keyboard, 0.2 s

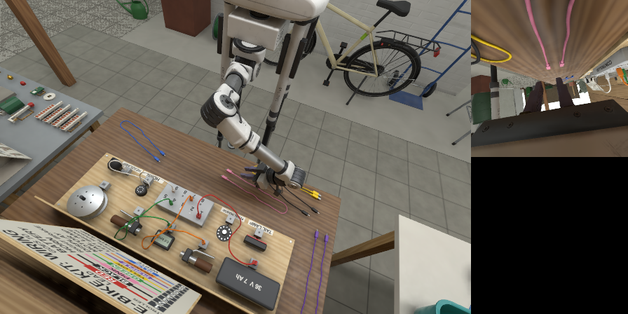R 113 788 458, -72 57 40, -49 -1 -87, 27. Base. Camera 1658, 7 83 56, 100 -9 0

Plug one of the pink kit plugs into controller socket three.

> a12 f4 w7
